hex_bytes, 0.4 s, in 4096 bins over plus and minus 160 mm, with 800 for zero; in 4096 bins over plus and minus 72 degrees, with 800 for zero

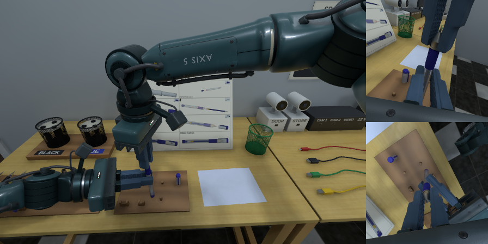R -84 275 270, -1 100 0, -26 0 -97, 11. L -88 333 270, 94 18 28, 28 1 -96, 11. Base. Camera 440, 0 54 84, 100 0 0

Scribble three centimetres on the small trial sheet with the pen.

80380B8087FD802DC2FFC800800800800800800FFF800800800
